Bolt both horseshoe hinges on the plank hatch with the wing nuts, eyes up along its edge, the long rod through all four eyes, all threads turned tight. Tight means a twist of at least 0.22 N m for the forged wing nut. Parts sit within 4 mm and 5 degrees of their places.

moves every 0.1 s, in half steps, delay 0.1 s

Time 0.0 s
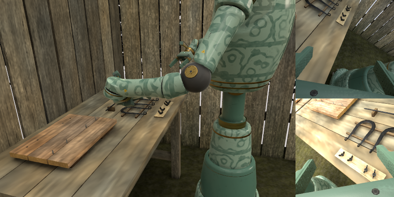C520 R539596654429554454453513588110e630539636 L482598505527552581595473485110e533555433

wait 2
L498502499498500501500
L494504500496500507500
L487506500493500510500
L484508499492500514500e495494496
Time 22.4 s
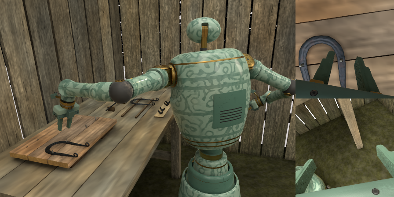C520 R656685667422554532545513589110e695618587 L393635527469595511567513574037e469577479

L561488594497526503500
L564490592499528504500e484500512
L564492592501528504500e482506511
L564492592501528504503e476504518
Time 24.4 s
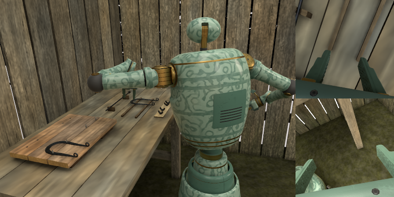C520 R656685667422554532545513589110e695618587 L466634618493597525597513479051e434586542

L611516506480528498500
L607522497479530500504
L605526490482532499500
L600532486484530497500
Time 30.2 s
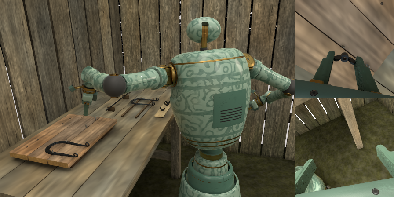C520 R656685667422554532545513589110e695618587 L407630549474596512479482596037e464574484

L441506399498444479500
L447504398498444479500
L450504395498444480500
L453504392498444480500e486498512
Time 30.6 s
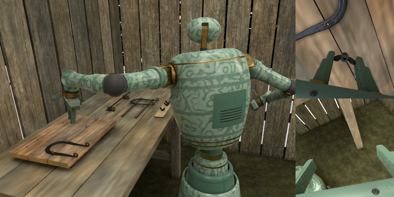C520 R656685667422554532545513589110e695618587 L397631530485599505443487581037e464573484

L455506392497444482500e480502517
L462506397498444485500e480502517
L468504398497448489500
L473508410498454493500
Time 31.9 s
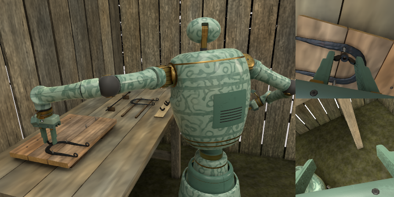C520 R656685667422554532545513589110e695618587 L384639494500600499405500530037e456575490

L501508502502500499500
L501510502
L501510502
L500510500
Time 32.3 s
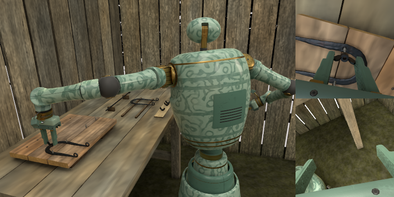C520 R656685667422554532545513589110e695618587 L384641494500600501405500530037e456576490

L500510500
L500510500
L500510500
L500510500
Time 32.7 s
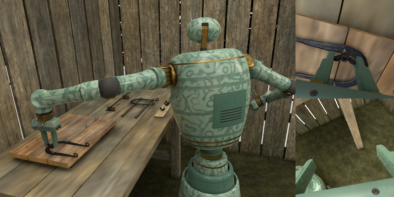C520 R656685667422554532545513589110e695618587 L384643494500600501405500530037e456577490

L500510500
L500510500
L500510500
L500512500
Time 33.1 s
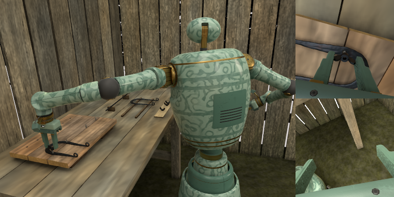C520 R656685667422554532545513589110e695618587 L384645494500600500405500530037e456578490

L500512500
L500510500e501512498
L500508500
L500506500
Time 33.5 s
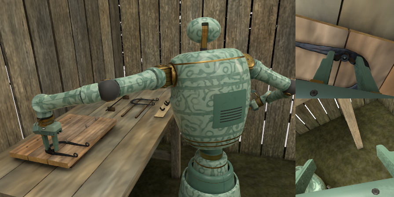C520 R656685667422554532545513589110e695618587 L385648494500600501405500530037e456580490

hold
hold
L500506500500542500500
L500506500500584500500
L500506500500606500500
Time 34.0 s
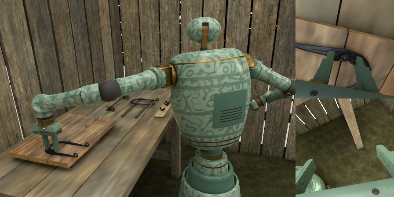C520 R656685667422554532545513589110e695618587 L385648494500600500409500540037e456580490

L500506500500612500500e502498501
L500506500500614500500
L500506500500612500500
L500506500500612500500e500498500
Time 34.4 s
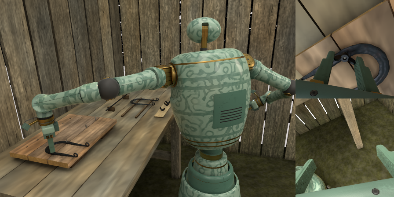C520 R656685667422554532545513589110e695618587 L384648494500600500466500594037e455578491

L500506500502606499511
L500506500502568499500
L501504498500526500500
hold
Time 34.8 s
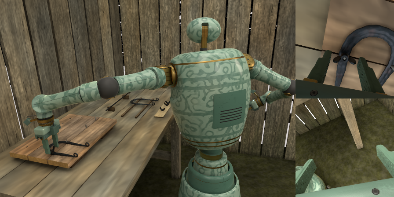C520 R656685667422554532545513589110e695618587 L384649494501600500535500594048e455578491

L500496500
L488496505
L476496510
L481496507
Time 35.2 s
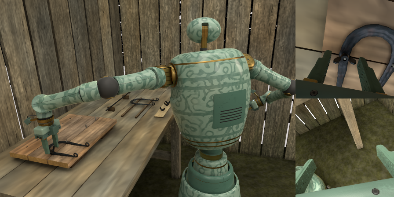C520 R656685667422554532545513589110e695618587 L383648495500600500535500594048e453578494

hold
hold
hold
L494498519
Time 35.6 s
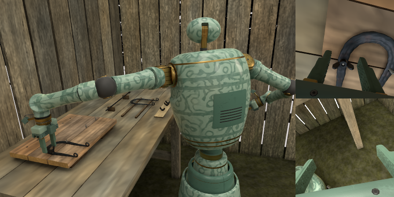C520 R656685667422554532545513589110e695618587 L381648495500600500535500594048e452578494

L492496541
L507498552
L529500550e522494477
L551500526502500501500e541494456
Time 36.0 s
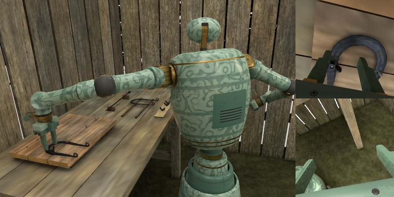C520 R656685667422554532545513589110e695618587 L382648504500600499535500594048e453577494

L561498498e549490450
L555498471e547490456
L537500455
L500500452500500500500
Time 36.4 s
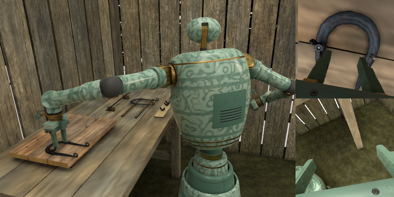C520 R656685667422554532545513589110e695618587 L392647503500600500535500594047e461576486

L468500461
L446500486
L438500511
L452500536
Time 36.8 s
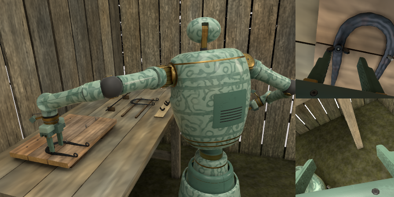C520 R656685667422554532545513589110e695618587 L387648496500600500535500594047e458576489

L477500549
L513500546e507502492
L543500532
L559498505
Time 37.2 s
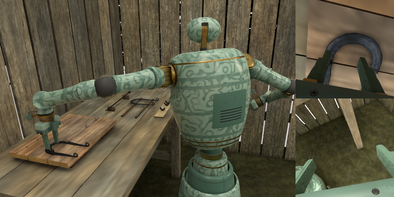C520 R656685667422554531545513589110e695618587 L382648504500600500535500594048e453577494

L559498478
L540498458
L509500448
L475502457
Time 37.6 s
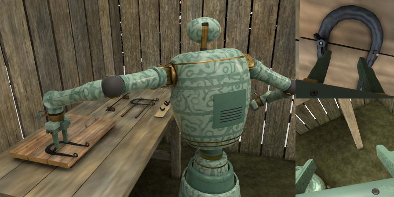C520 R656685667422554532545513589110e695618587 L393647502499600500535500594047e462575485

L451500477
L439500507
L445500531
L471500548e475512528
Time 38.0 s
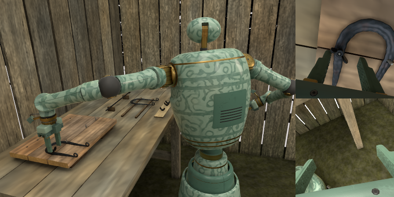C520 R656685667422554532545513589110e695618587 L385648497500600500535500594048e455577491

L504500549
L536498534
L557500511
L560500483
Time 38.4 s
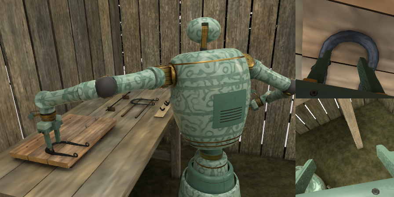C520 R656685667422554532545513589110e695618587 L386648506499600500535501594048e457576489

L547498462
L517498451
L485500454e493510504
L454502473e464520529
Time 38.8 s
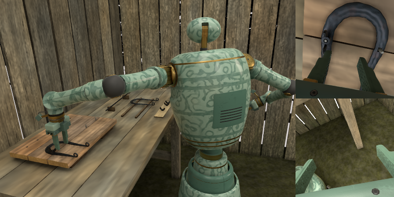C520 R656685667422554532545513589110e695618587 L393648498499600500535500594047e461575485

L438500498
L444500527
L463502545
L498500548
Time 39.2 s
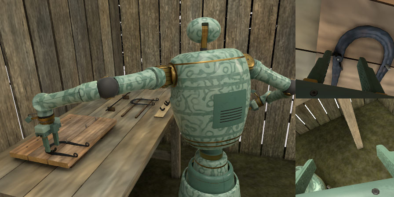C520 R656685667422554532545513589110e695618587 L383648498500600500535500594048e454578493

L530498540
L554498516
L562498489
L548500464e544496459
